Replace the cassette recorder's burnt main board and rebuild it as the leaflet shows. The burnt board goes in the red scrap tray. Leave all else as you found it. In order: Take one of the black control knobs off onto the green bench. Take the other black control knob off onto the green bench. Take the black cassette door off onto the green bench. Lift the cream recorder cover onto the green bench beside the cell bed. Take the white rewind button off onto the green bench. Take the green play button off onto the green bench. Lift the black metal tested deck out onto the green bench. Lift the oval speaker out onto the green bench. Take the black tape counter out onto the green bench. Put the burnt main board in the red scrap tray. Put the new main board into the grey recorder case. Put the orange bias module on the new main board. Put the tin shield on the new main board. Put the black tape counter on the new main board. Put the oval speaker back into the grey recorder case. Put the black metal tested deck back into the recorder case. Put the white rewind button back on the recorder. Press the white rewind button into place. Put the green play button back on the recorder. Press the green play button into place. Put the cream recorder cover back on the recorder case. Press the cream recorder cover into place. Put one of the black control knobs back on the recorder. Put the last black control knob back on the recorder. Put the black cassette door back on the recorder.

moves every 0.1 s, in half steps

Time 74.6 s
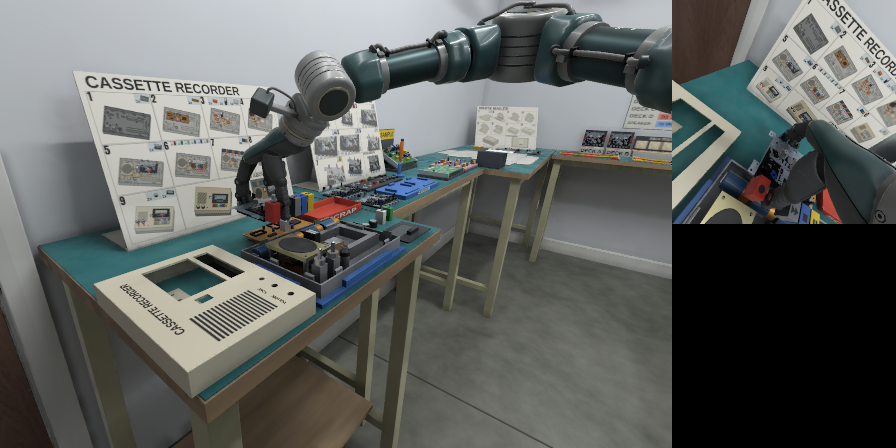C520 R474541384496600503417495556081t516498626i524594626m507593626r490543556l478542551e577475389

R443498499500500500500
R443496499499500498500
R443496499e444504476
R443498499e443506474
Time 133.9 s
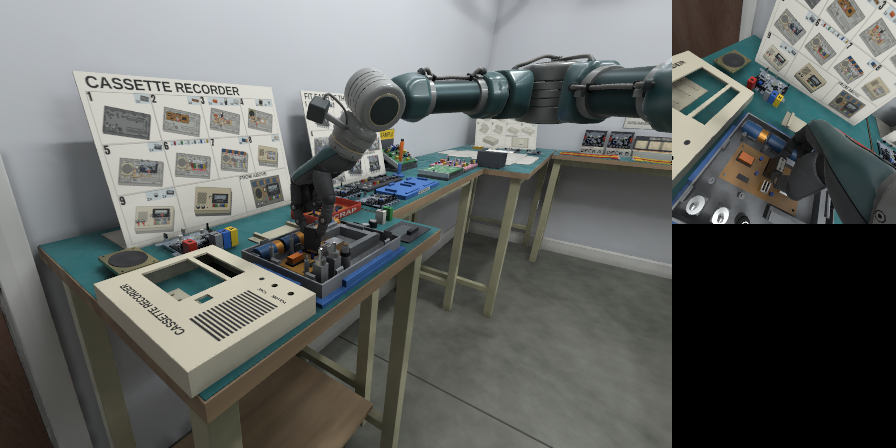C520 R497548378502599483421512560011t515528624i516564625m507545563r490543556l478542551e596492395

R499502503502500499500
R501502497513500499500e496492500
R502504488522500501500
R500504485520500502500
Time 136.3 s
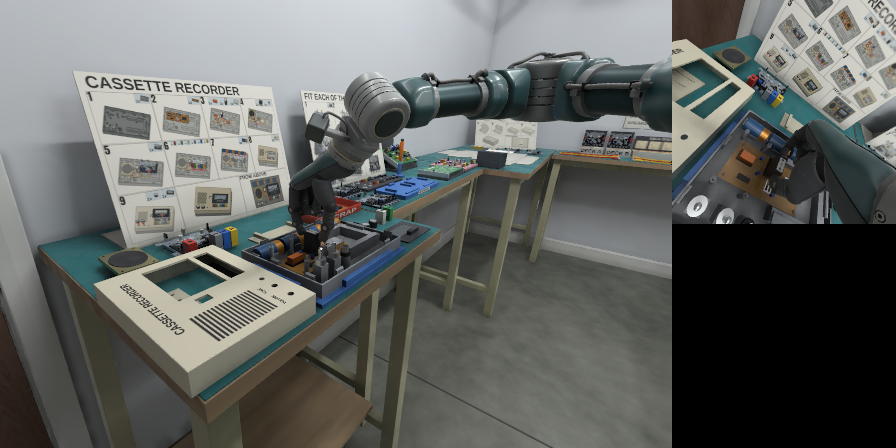C520 R497550377502600497421503561020t516522624i515572626m507543571r490541561l478539556e593491395

R499478498r500499505l500499504
R494454496t500499500i500501499l500500503
R463454490500502500500t500493500i500507499m499500501r500500502
R422474481500504500500t500488500i500512500r500500501e422484486
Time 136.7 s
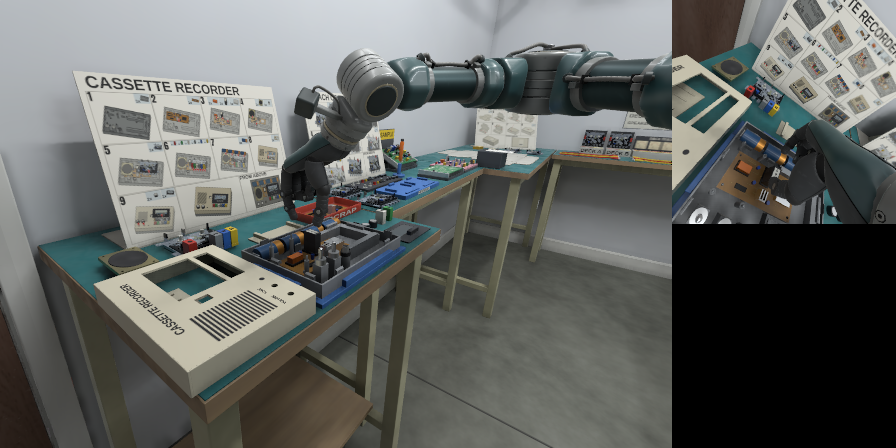C520 R491543376501600497422503562026t515518624i515576625m506543573r490540565l478539559e590488394

R396490477503504501500t500484500i500516500m500500501e398490476
R389496476t500483500i500517500e394494467
R389498476503502501500t500483500i500516500
R389498476503504501500
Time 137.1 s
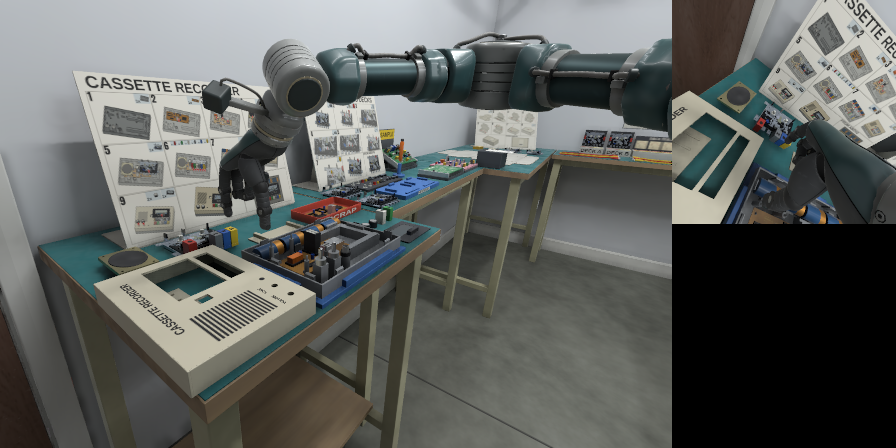C520 R467542371502600498423503564059t515497624i515598625m506544574r490540566l478539559e568487387

R391498475
R391500475502504504500
R390500478502504504500e406508429
R390502478503504501500e405510415
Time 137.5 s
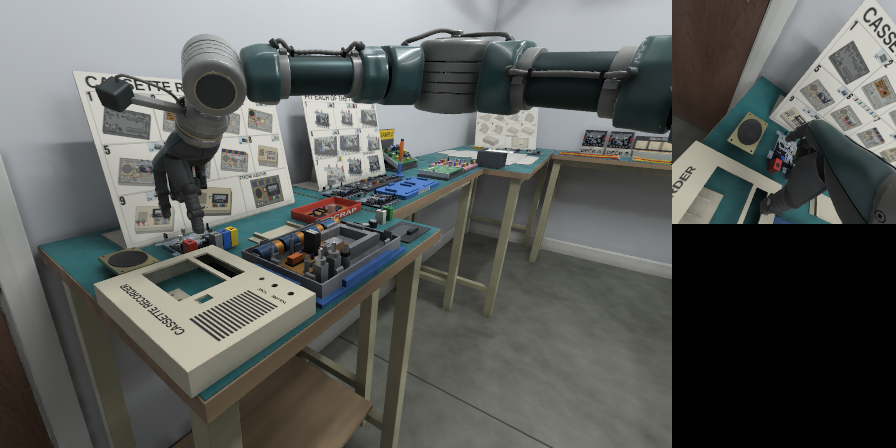C520 R444542367501600498425502566063t515494624i515600625m506544574r490540566l478539559e547488375

R395506478e409516404
R404518478503502503500
R430530484
R466542491
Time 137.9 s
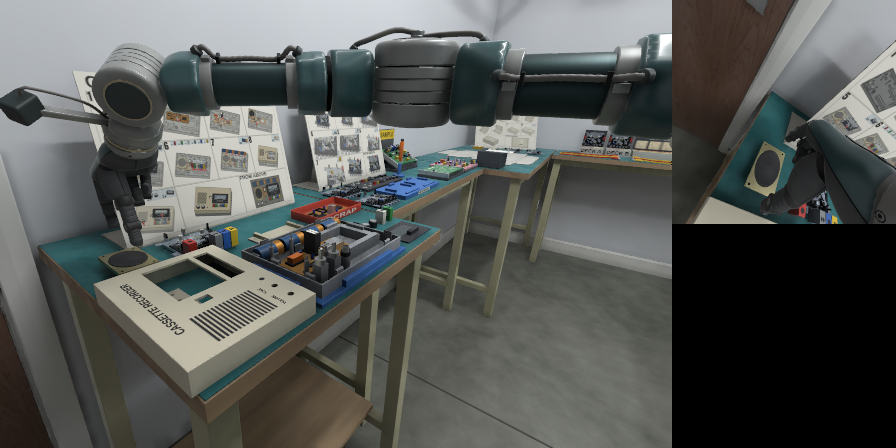C520 R426546363501600499425501567063t515494624i515600625m506544574r490540566l478539559e529493355

R491536499501502502500
R501516502501502502500
hold
R502498499
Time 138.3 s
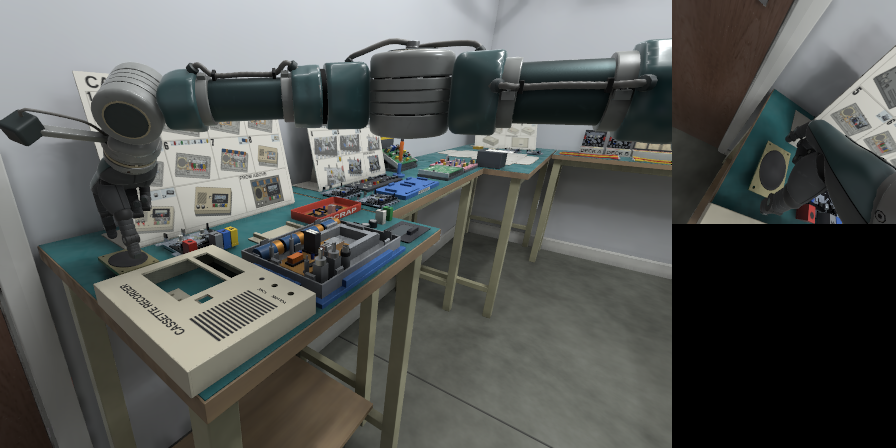C520 R426550363500600500426500567063t515494624i515600625m506544574r490540566l478539559e528496352

hold
hold
R502510499
R504526498500502500500
R504534498
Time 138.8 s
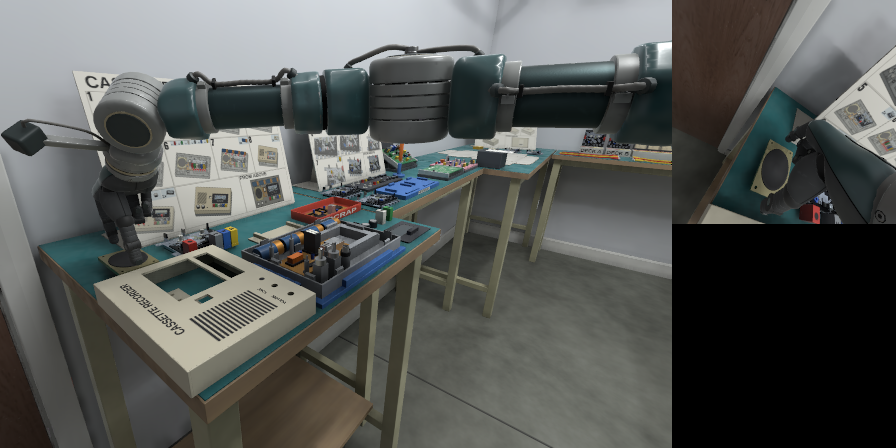C520 R426553363500600500426500568063t515494624i515600625m506544574r490540566l478539559e528497352

R502532499
R502520499e494524492
R502508499
hold
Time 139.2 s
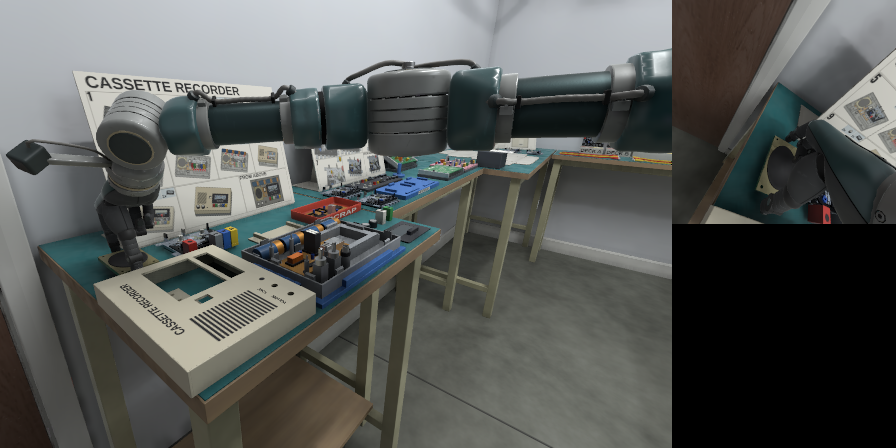C520 R425557363500600500427500568063t515494624i515600625m506544574r490540566l478539559e528501351

Rt500502500i500499500
Rt500506500i500495500
Ri500495500
Rt500505500i500496500
Rt500502500i500499500
Rt500507501i500493501m500500499r500500499l501500499
Rt500513501i500487501m500500497r500500497l501500497
Rt500516501i501484501
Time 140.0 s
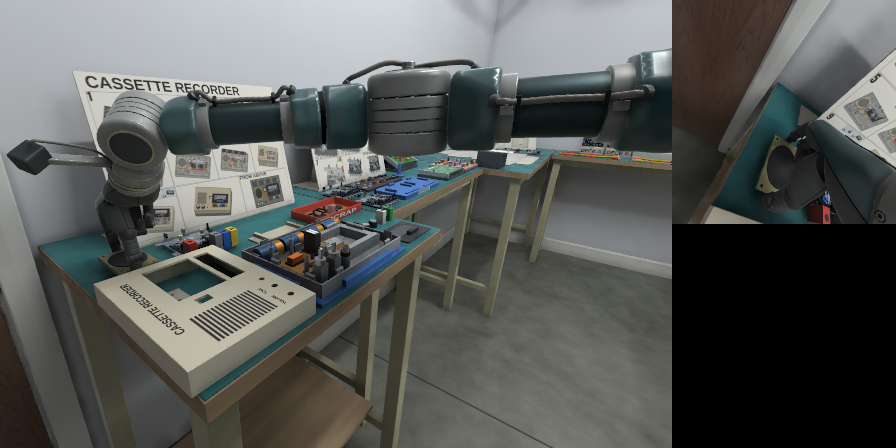C520 R425557363500600500427500568055t516499624i515595625m506544574r490540565l479539559e528501352

Rm500500497r500500497l501500497
Rt500517501i501484501m500500497r500500497l501501498
Rm500500497l501501498
Rm500500497r500500497l500500498
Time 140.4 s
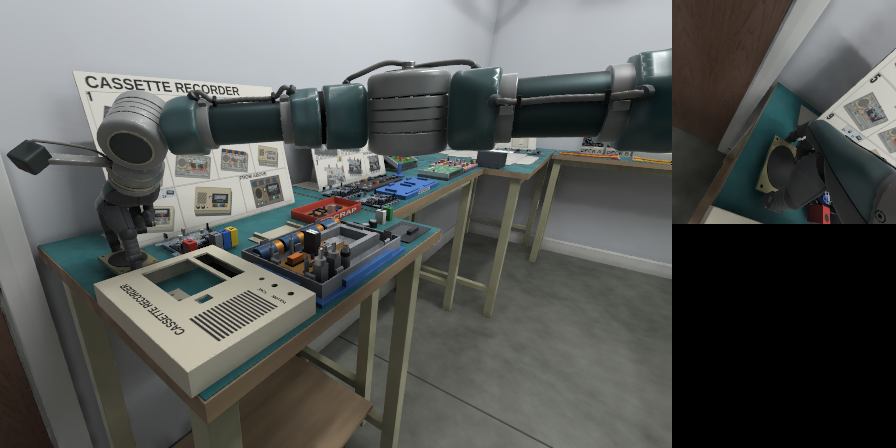C520 R425557363500600500427500568054t515500625i516594625m506544569r490540561l479540555e528501352

hold
Ri500484501m500500497r500501497l500500498
hold
R504498498t501516500m500500497l500501498
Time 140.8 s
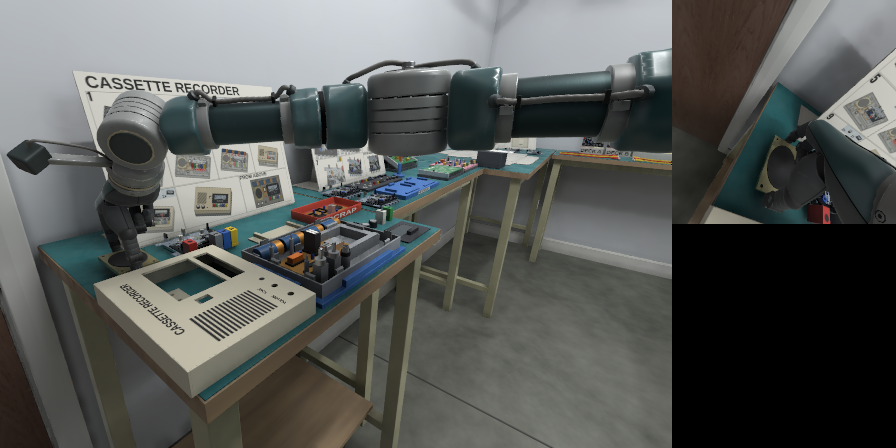C520 R425557363500600500427500568054t515500625i515594625m507544565r490541558l479540552e528501352

hold
Rm500501498r500501499l500501499
R504498498
hold
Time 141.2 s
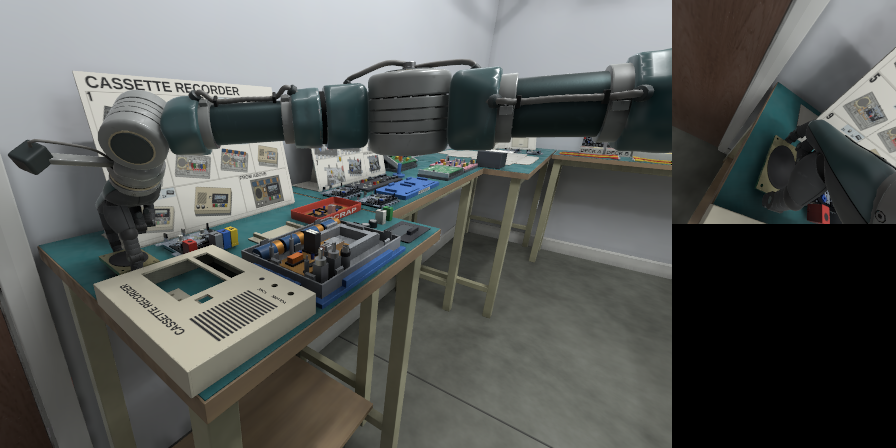C520 R426557363500600500426500568054t515500624i515594625m506545563r490542557l478541551e528501352

Rr499501499l500501500
R502490499
R501468497
R507442497
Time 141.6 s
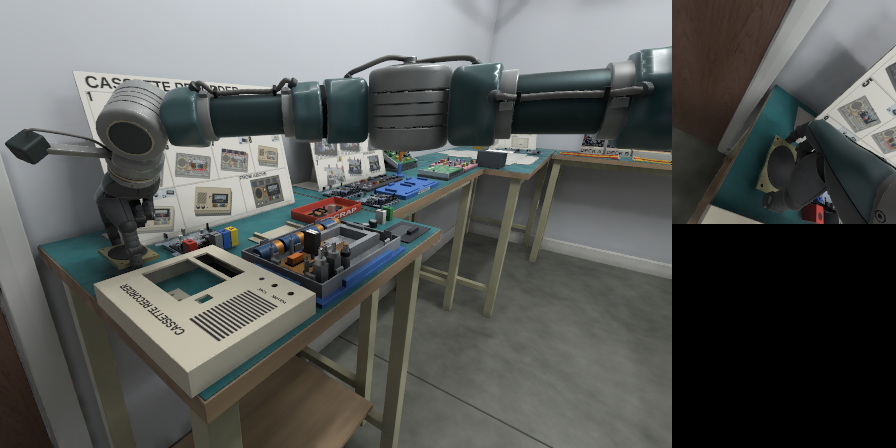C520 R426553363500600500427500568054t516500624i515594625m506545563r489542556l478542551e528500352

R523422497
R546422500
R576450500e560464579
R600482500e578478590
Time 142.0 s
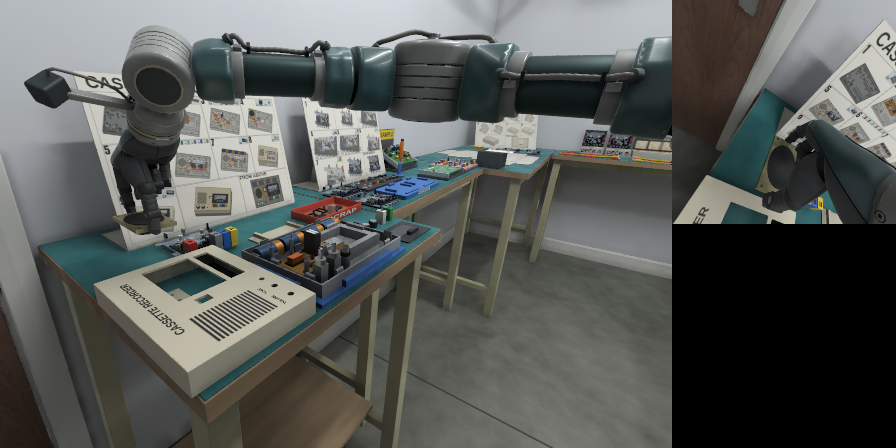C520 R437541363499600500427499568054t516500624i515594625m506545563r489542556l478542551e536491364

R614498501
R617500500
R617502498
R615500499501498497500
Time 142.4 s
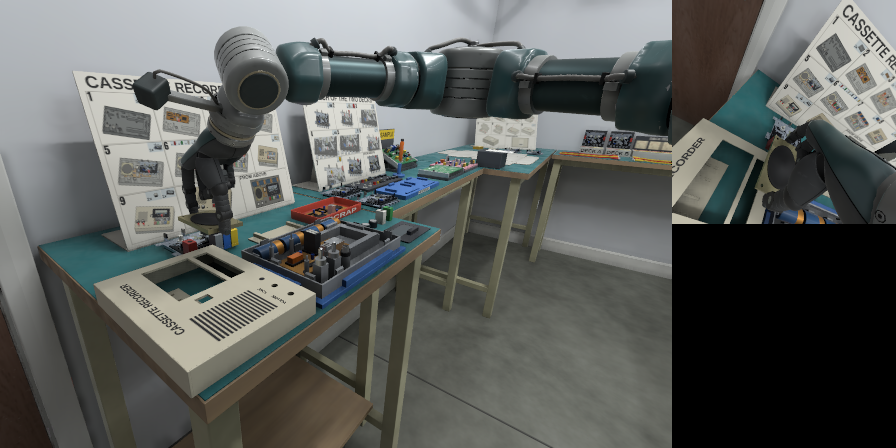C520 R462540364499600500427499568054t516500624i515594625m506545563r489542556l478542551e555490381

R615500499e589494551
R615500499e588494543
R612502497499500498500e588498536
R601508498e583506530
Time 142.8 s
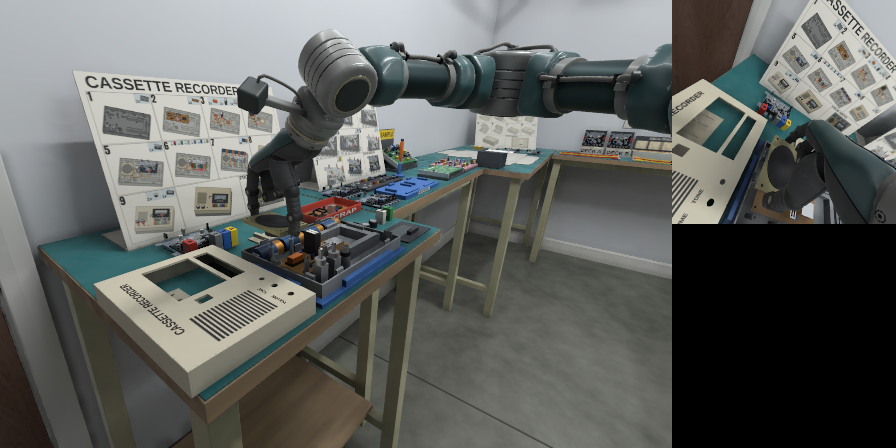C520 R486540364499600501426499567054t516500624i515594625m506545563r489542556l478542551e574489390

R566522498e553510516
R532538497e528516510
R509526496
hold
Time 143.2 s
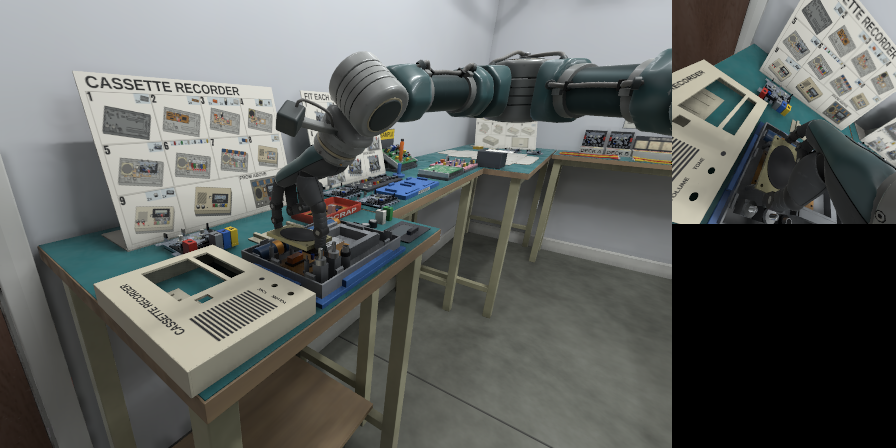C520 R492546364500600500426500567054t516500624i515594625m506545563r489542556l478542551e581491393

R501500497
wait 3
R499500498
hold
hold
R498498496
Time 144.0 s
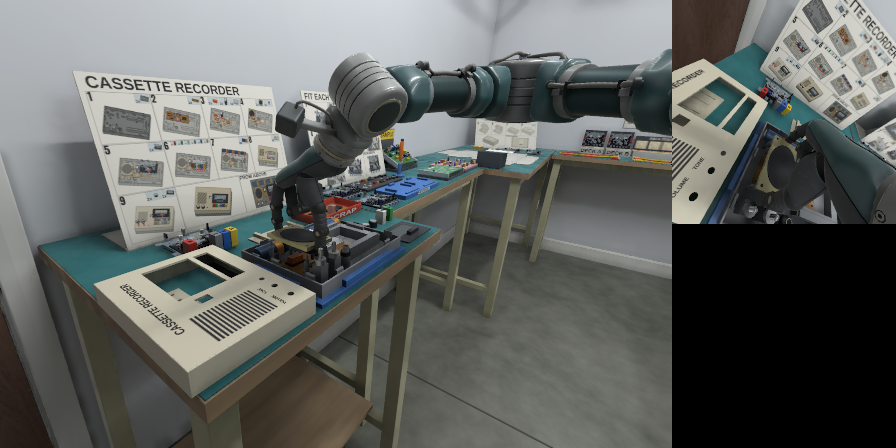C520 R492546364500600500426500567054t516500624i515594625m506545563r489542556l478542551e581492393

R498502496502498499500
R496506495503496497500
R498510496
R498508496
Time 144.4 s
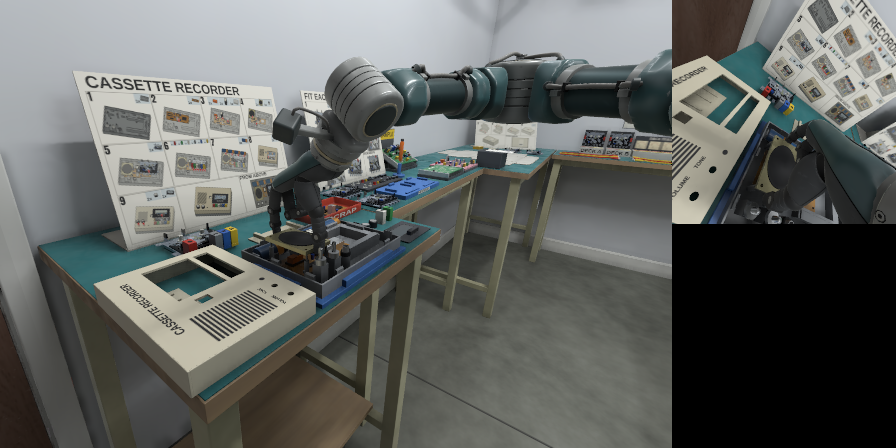C520 R492547363502600501425500566054t516500624i515594625m506545563r489542556l478542551e580492392

R501508497
R501508497
R501510497
R499510498
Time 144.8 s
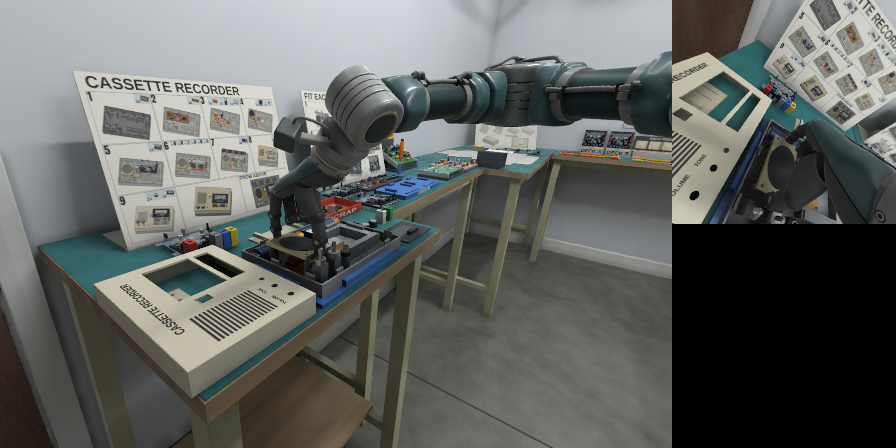C520 R492550363502600501425500566054t516500624i515594625m506545563r489542556l478542551e580493392

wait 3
Rt500508501i501492501
Rt500501500i500500501
Rt500499500i500501500
Rt500499500i500502500
Rt500498500i500502500
Rt500497500i500503500
Rt501496500i500501500
R500500496
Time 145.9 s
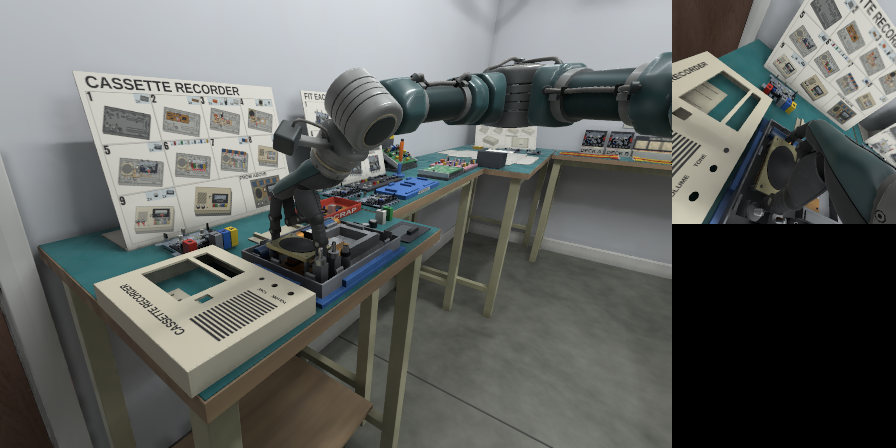C520 R492550364502600501425500566060t515496624i515598626m506545563r489542556l478542551e580494392

R500486496t501497500
R500464496
R481454506503498501500t501496500i500503500m500499504r500500503l501498502
R445462519503496501500t500498500m500498507r500499504l500499503
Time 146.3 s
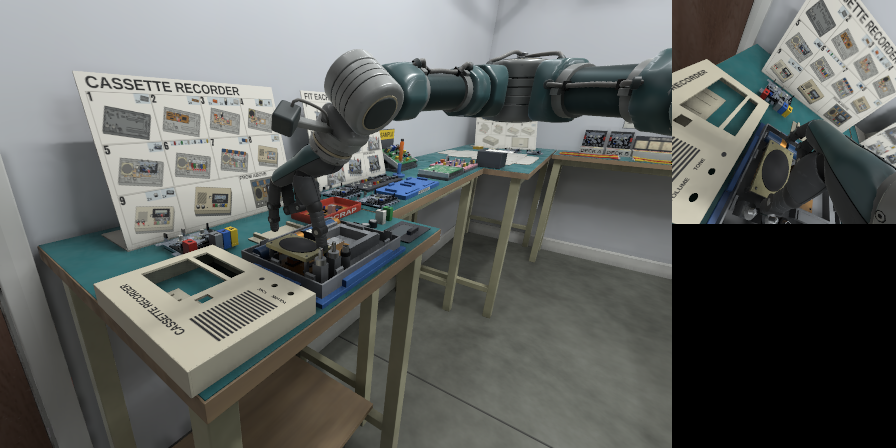C520 R490544364501600502424500565064t516492624i515599626m506544564r489542557l478541552e579491392

R418478531502494504500m500498507r501497504l501498505e460490487
R407492536502494506500t499501500i500501500m500500506r500499505l500499504e448498481
R405498537502494506500m500501504r500500504l500500502e447504479
R403498537502494506500m500501503r500500504l500500502e444512476
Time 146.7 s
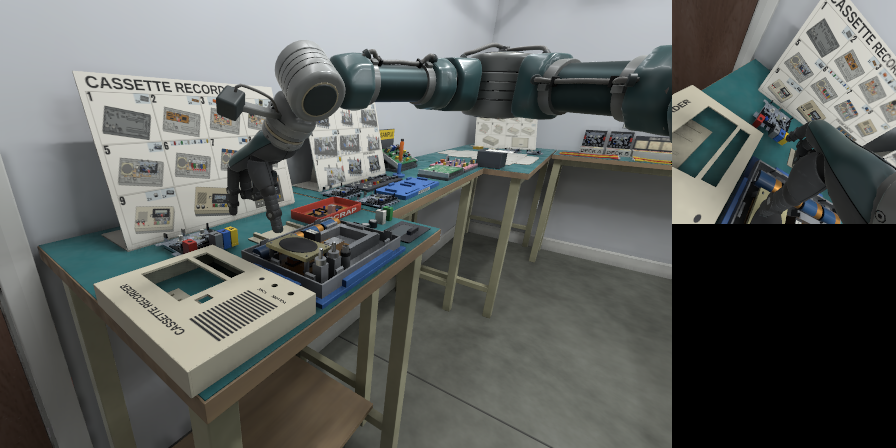C520 R471542372499600503422498562065t515492624i515601625m506543572r490541563l478540557e569490388

R401498538503494507500r500500502e440510471
R403502537503494507500r500500502l501500502e440508467
R405506537503494507500
R409510537503494507500
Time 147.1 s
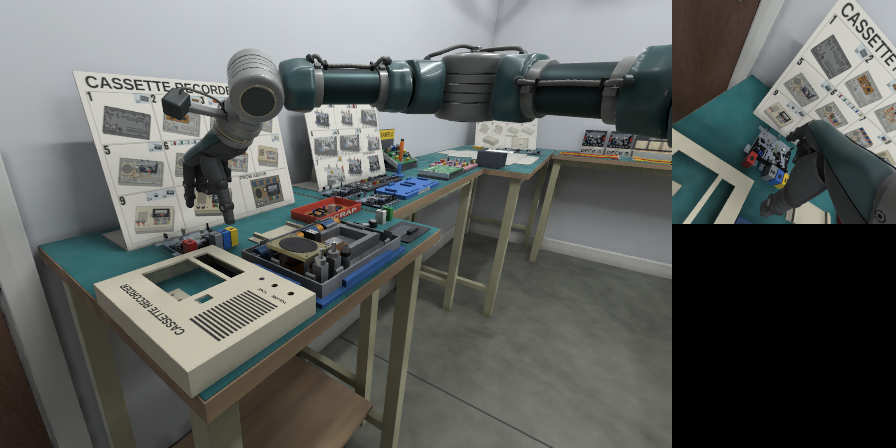C520 R450542380495600504419494558065t515492624i515601625m506544574r490541566l479540559e555492381

R431522527502496506500l500499501
R462538514502498504500
R486534504
hold
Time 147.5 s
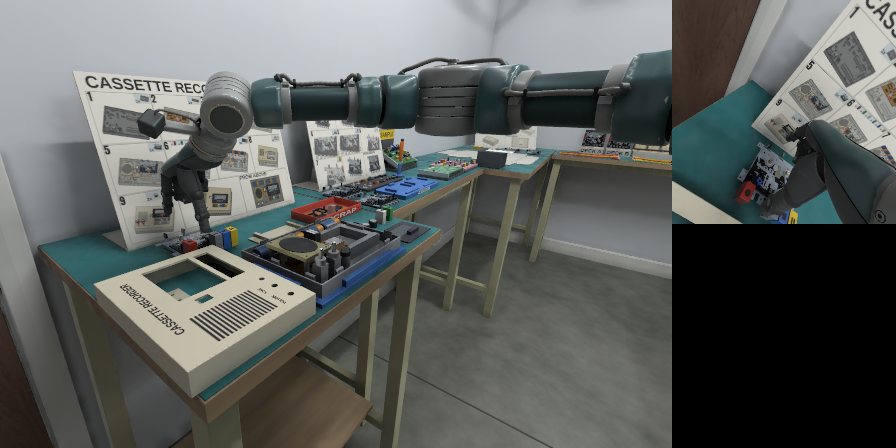C520 R440548384493600504418492556065t515492624i515601625m506544574r490541566l478539560e548497376

R501502497
R501500497
hold
Rm500500501
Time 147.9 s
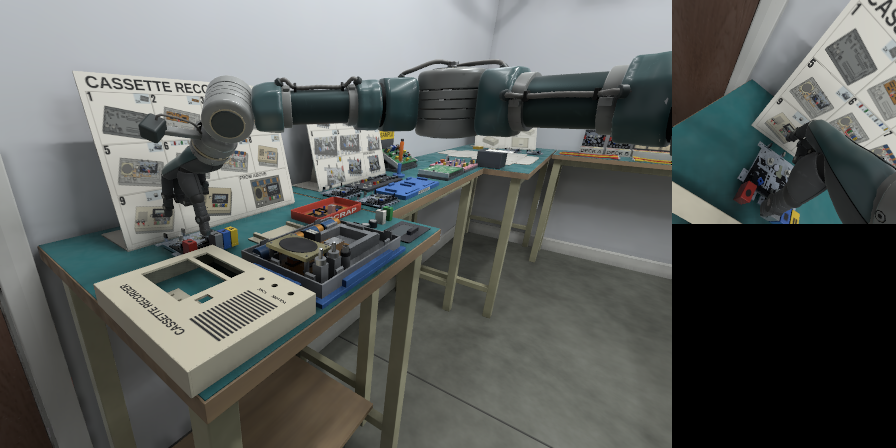C520 R440549384493600505418491556065t515492624i515601625m506544574r490541566l478539560e548497376

Rt500499500i503501500m499501512
Rt500498499i506503499m498510532
Rt500497499i507504499m499538546
Rt501497499i506504499m501559536
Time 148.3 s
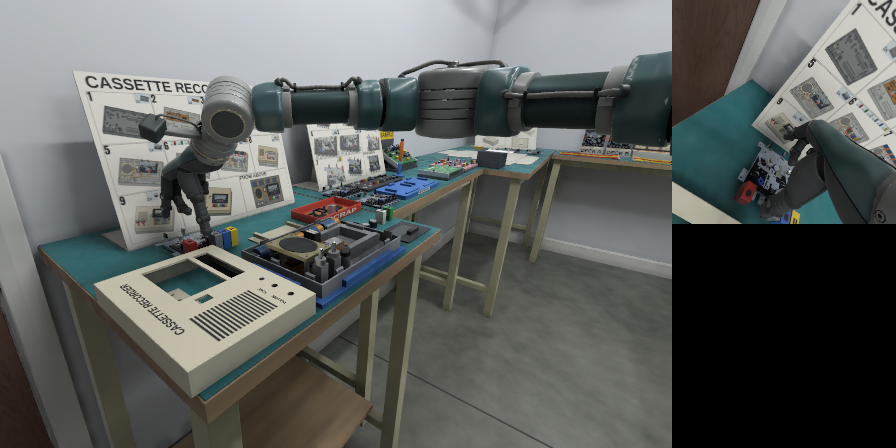C520 R440549384493600505418491556079t515490623i521602626m504566618r490541566l478539560e548497376

Rm502544517
Rm501525502
Rt500499500m500510500
hold
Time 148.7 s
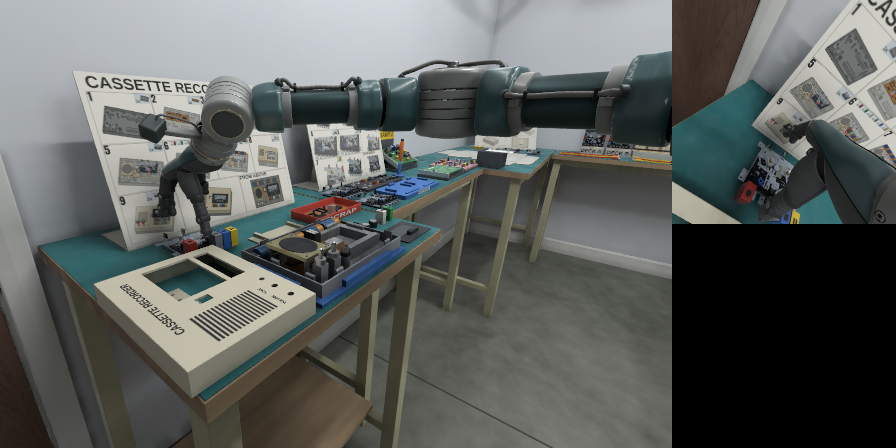C520 R440549384493600505418491556096t515487623i524605624m506604626r490541566l478539560e548497376

Rm500503500
hold
R501506497499498498500t500505501i500496501m500496499
R501522497498498494500t500507502m500497500
R499534498497500493500t500501500i500498500m500499500
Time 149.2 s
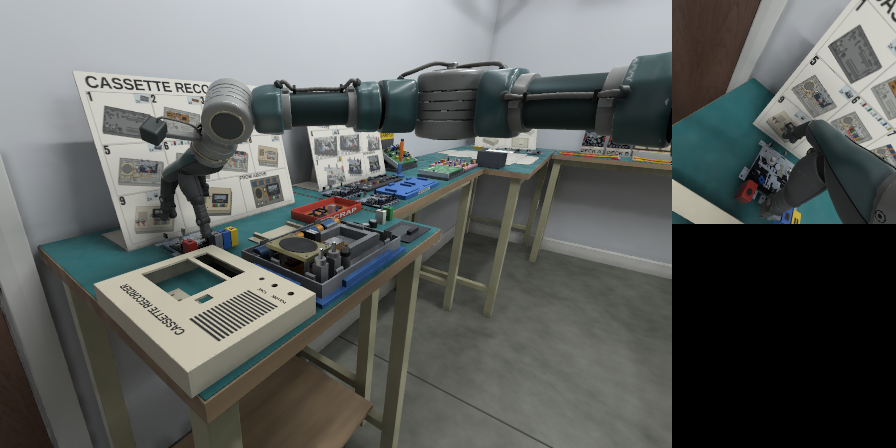C520 R441551384494600504417493556094t515492624i524599626m506603625r490541566l478539560e548498376

R498536496t500501500m500498500
R500532496m500498500e495510493
R503530497
R501522497
